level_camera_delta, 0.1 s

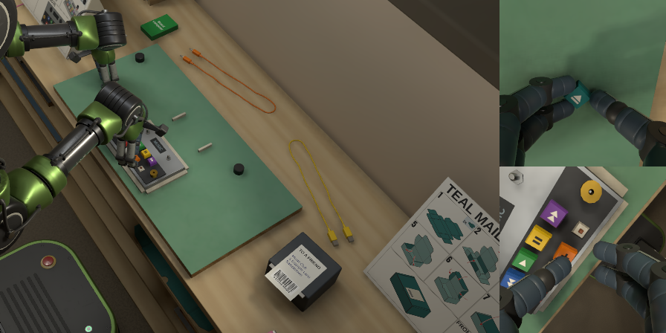R -158 1133 847, -2 100 -8, -21 -8 -97, 19, tips 0 -19 145, 12 17 147, -12 17 147. L -264 1178 1127, 0 100 0, -51 0 86, 12, tips 0 15 145, 12 -15 146, -12 -14 147. Base. Camera 1215, 8 80 59, 99 -10 0

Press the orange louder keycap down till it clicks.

R498498491496500501501t500500500i500500501m500500500 L500493500500500500488t500493498i500504499m500504499
